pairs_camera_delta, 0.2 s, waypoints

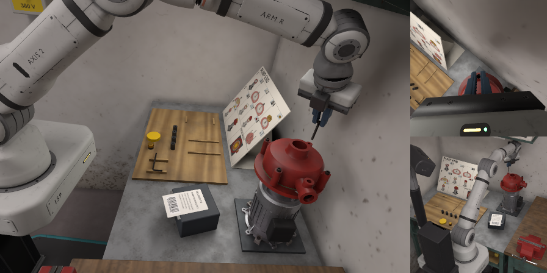R 280 -41 605, 20 58 79, 72 46 -52, 8. Base. Camera 637, 11 -81 -58

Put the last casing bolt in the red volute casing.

position x=-1 y=+1 z=+1 rotation rx=+0.0 ry=+0.0 rz=+0.0 grip=-8 | base forward=+0 left=+0 turn_left=+0.0
